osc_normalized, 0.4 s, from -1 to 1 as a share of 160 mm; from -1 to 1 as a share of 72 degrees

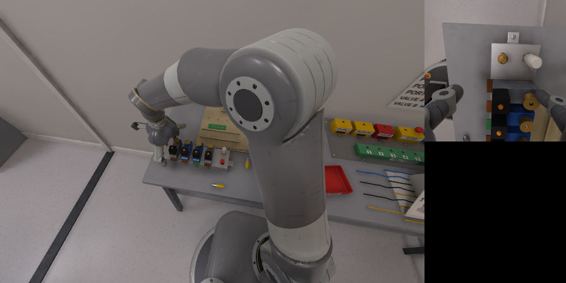R 343 443 105, 0 0 -100, 100 6 0, 108, tips 0 -60 176, 30 125 157, 0 71 177, -30 125 157. Camera 11 176 731, 55 14 -83, 24 -97 0

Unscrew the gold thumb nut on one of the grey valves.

[0.196, 0.017, 0.001, 0.000, 0.000, 0.001, -0.16, 0.000, 0.000, 0.000, 0.000, 0.000, 0.000, 0.000, -0.014, -0.003, 0.000, 0.000, 0.000]
